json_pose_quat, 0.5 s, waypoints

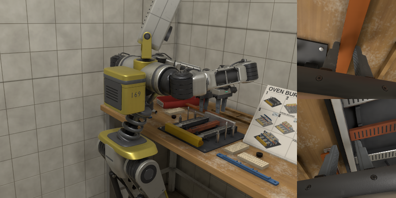R 496 -65 94, 0 0 -100, -100 0 0, 33. L 567 114 35, 0 0 -100, 100 0 0, 28. Base. Camera -728 -1010 602, 59 75 -29, 79 -61 3
{"right": {"position": [0.496, -0.065, 0.094], "rotation": [0.002, 0.707, -0.707, -0.001], "gripper": 0.033}, "left": {"position": [0.567, 0.114, 0.035], "rotation": [0.000, -0.707, -0.707, -0.001], "gripper": 0.028}, "base": [0.000, 0.000, 0.000]}

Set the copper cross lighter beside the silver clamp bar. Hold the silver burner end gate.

{"right": {"position": [0.498, -0.066, 0.066], "rotation": [0.001, 0.708, -0.707, -0.001]}, "left": {"position": [0.566, 0.114, 0.036], "rotation": [0.001, -0.708, -0.706, 0.001], "gripper": 0.000}}
